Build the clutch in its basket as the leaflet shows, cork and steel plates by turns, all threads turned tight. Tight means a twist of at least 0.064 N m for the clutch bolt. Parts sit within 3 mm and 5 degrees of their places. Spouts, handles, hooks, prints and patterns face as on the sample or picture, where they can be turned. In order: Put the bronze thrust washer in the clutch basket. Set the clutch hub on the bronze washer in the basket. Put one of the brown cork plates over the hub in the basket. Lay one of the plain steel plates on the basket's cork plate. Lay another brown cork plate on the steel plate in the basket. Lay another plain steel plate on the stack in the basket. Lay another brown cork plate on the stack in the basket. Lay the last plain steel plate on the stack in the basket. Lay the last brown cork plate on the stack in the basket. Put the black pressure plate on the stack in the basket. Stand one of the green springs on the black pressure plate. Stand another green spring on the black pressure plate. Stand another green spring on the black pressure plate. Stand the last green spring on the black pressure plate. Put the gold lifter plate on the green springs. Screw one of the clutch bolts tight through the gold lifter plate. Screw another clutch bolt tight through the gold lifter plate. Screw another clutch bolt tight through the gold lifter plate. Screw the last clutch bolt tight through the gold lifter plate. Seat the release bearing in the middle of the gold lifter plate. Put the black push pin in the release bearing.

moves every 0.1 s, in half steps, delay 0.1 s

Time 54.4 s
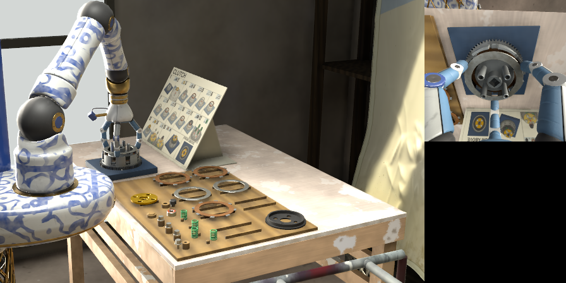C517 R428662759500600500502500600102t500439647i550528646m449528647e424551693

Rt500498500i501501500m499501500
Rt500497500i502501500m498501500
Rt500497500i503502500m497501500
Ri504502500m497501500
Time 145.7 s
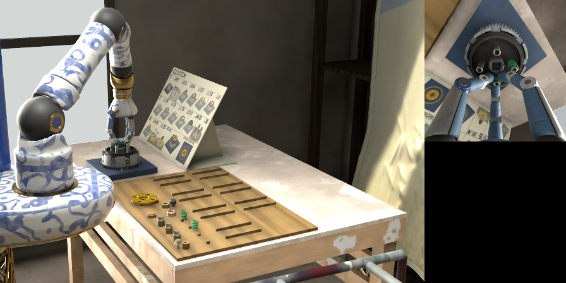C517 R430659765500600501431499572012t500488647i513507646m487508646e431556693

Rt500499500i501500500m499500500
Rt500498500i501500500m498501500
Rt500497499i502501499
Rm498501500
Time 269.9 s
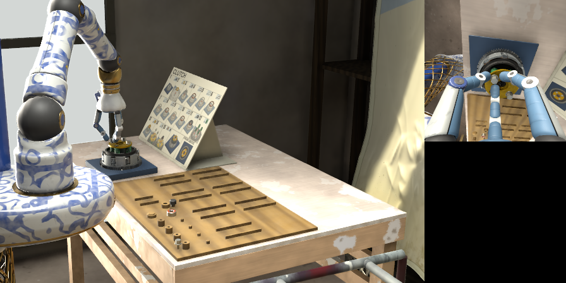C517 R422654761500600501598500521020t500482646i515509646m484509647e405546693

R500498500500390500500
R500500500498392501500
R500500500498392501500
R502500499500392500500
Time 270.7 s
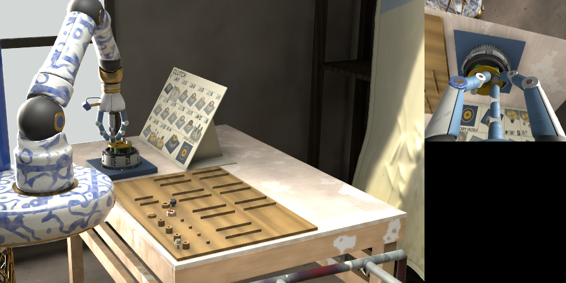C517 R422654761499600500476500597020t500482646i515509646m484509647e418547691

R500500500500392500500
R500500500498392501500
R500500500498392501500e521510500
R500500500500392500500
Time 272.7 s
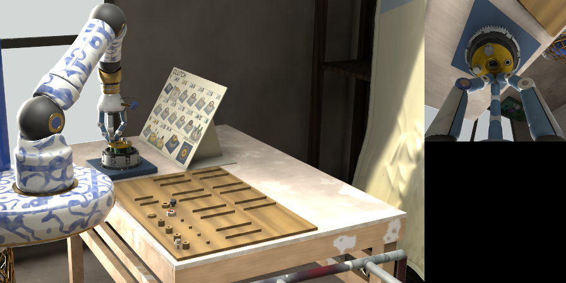C517 R422654761500600499410500456007t500489647i510505646m489507647e431552691

R500500500500610500500
R500500500500610500500
R500500500500608500500
R500500500500608500500
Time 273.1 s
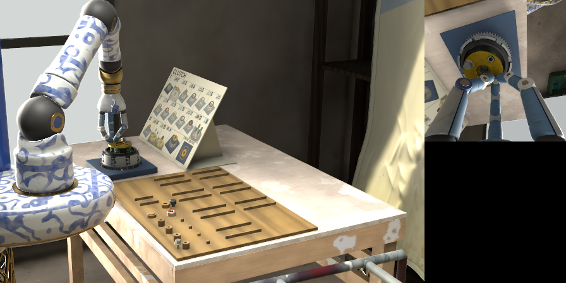C517 R422654761499600499406500535007t500489647i510505646m490507647e425550691

R500500500500610500500
R500500500500610500500
R500500500500608500500i488496494m510492494
R500500500499608498500
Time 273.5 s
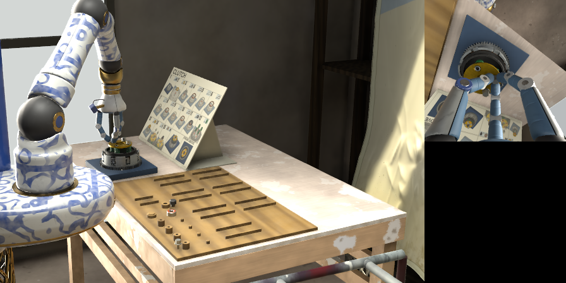C517 R422654760498600500460500592007t500489647i511505646m490506647e419548692

R500500500500610500500
R500500500500610500500
R501500502500608500500
R501500502500608500500
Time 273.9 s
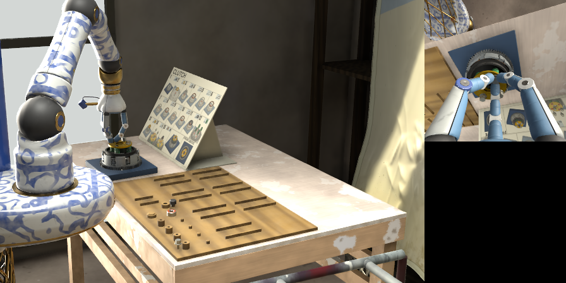C517 R421654760499600500538500592007t500489647i510506646m489506647e413547692

R500500500500610500500
R502500499500610500500e462500505
R502500499500608500500
R502500499500608500500
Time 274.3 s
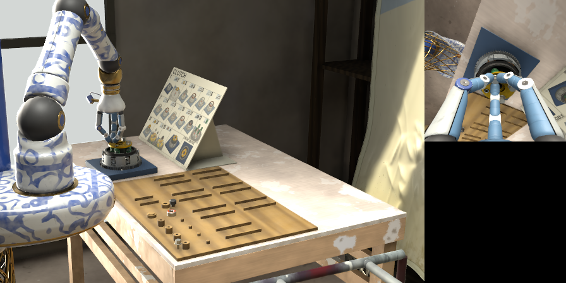C517 R422654761499600501593500536007t500489647i510505646m489506647e406547693

R502500499500610500500
R502500499500610500500
R502500499500608500500
R502500499500608500500
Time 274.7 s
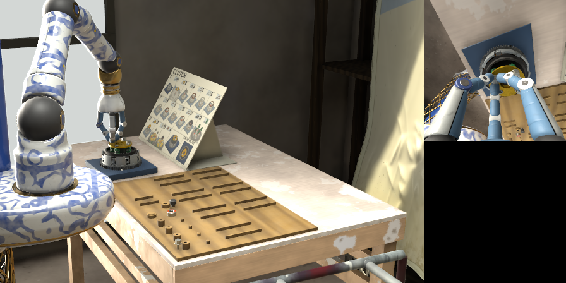C517 R422654761500600501591500458007t500489647i510505646m489505647e400547695

R500500500500608500500t500509495i490497494m510494494
R500500500498610501500
R500500500498610501500
R500500500499608498500
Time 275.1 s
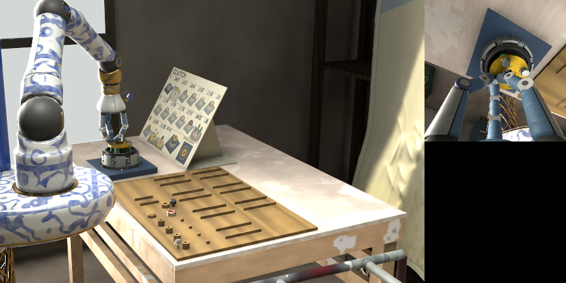C517 R422655761500600500533500406007t500489646i510506646m489506647e393549696

R501500498499602498500t500506497i492497496m508495496e461518510
R499500498500564500500t500502499i497499499m503498499
R500500500500524500500t500499500i501500500m499500500
Rt500499500m499500500
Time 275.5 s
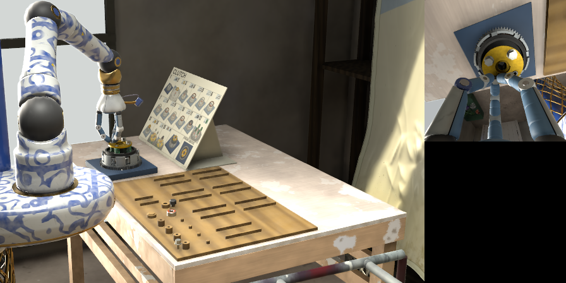C517 R422655760501600500467500406008t500489646i510506646m489506647e387552698

Rt500498500i501501500m498501500
Rt500498500i502501500m498501500
Rt500495500i504503500m496502500
Rt500495500
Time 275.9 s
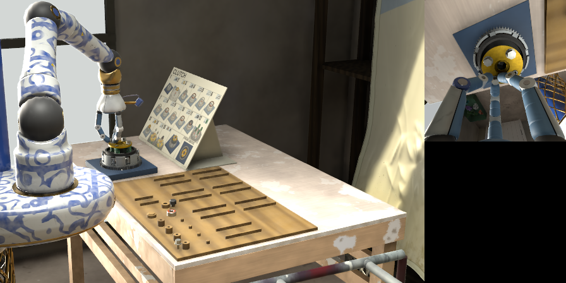C517 R422655760501600499465500406013t500486647i512507646m486508647e387552698

Ri503502500m498501499
hold
hold
hold
R499498498500456500500
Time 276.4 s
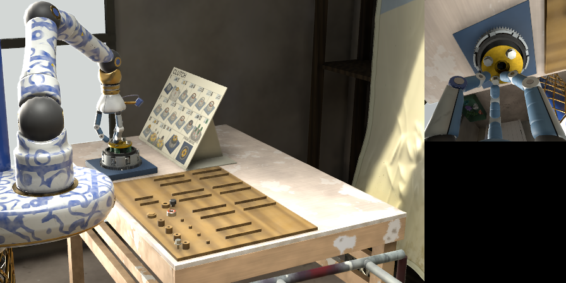C517 R422655760501600499465500406020t500482647i515509646m484509646e387552698

R499496498500410500500
R502496499500392500500
R501496502502392499500
R500496500500392500500
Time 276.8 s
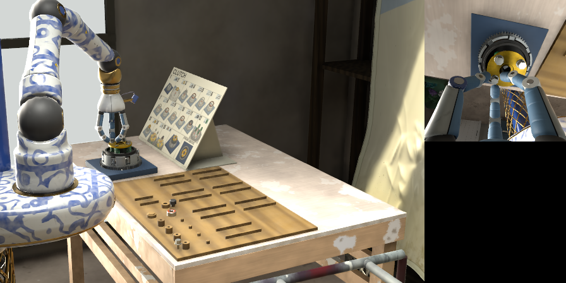C517 R422654760501600500526500403021t500482647i516510646m484509646e391550697

R500496500500392500500
R500500500500390500500e525492494
R500500500500390500500
R498498501500392500500
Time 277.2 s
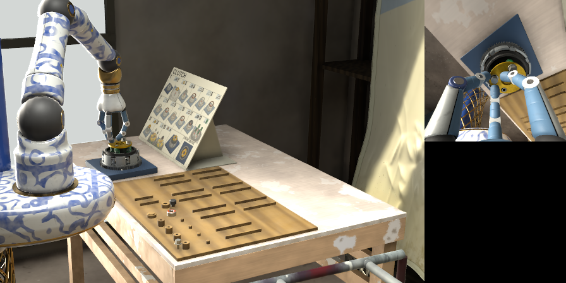C517 R422654761501600500588499452021t500482647i516510646m484509646e397548695

R500498500500392500500
R499500498500390500500
R499500498501390502500
R500500500501392502500
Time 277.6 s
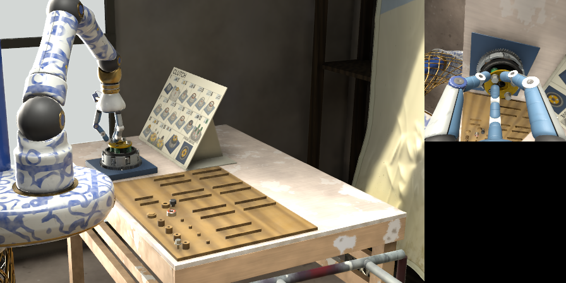C517 R422654761500600501596500530021t500482647i516510646m484509646e403547694

R502500499500392500500
R500500500500392500500
R500498500500392500500
R500498500500390500500
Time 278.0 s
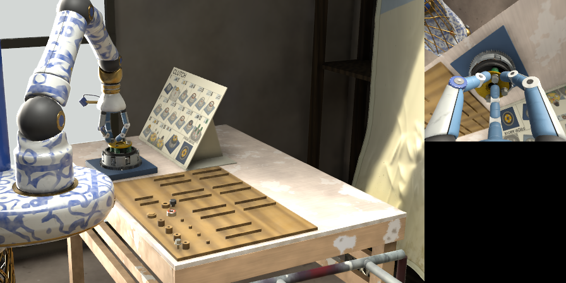C517 R422654761499600501546500589021t500482647i516510646m484509646e410546693

R500500500500390500500
R502500499500392500500
R499500498500392500500
R499500498500392500500
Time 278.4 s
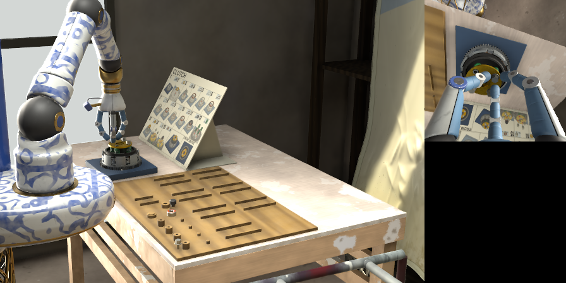C517 R422654761499600500468500595021t500482647i516510646m484509646e417547692

R500500500500392500500e521508500
R502500499500390500500
R500500500500390500500
R499500498500392500500
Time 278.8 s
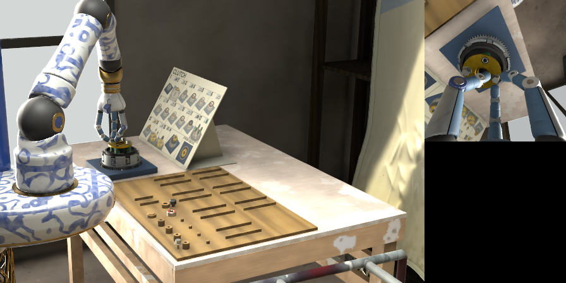C517 R422654761499600499409500542021t500482647i516510646m484509646e422549691

R500500500500392500500
R500500500500392500500
R500500500500392500500t500503500i498499500m502499500
R500502500500390500500t500505500i496497500m504498500
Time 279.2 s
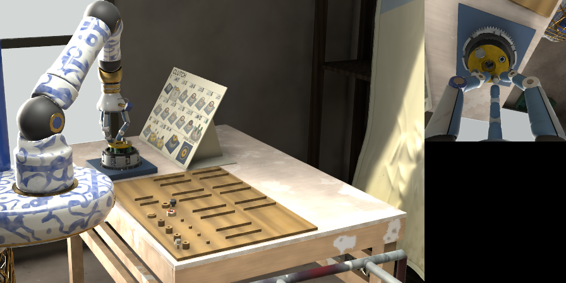C517 R422654761500600499407499464021t500482647i516509646m484509646e428551690

R500502500500390500500t500505500
R500502500500392500500t500505500i496497500m504498500
R500502500500400500500t500505500i496498500m504498500
R500502500500436500500t500505500i496498500m500501500
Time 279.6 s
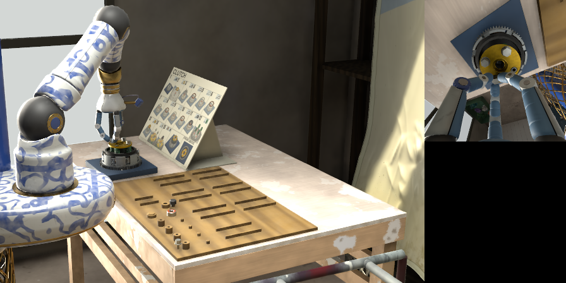C517 R422654761501600499460500408011t500488647i512507647m487507647e434554690

R500500500500482500500t500502499i497498499m503499499
R499500498500540500500t500504497i494495496m508496496
R499500498500584500500t500506496i492494494m510495494
R499500498500604500500t500505497i493496496m508496496
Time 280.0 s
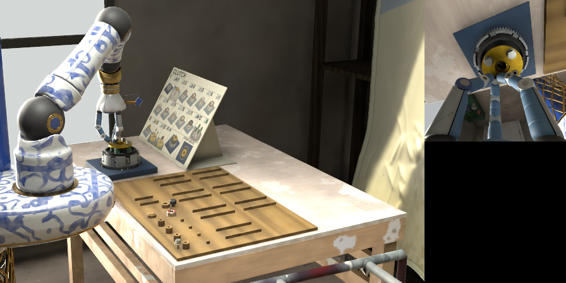C517 R422654761501600499459500409008t500489647i510505647m488507646e436555690

R500500500500608500500t500506497i492497496m507496496
R500498500500608500500t500507497i491496495m508495496
R500498500499606498500t500507496m508494495
R500500500500606500500i490496494
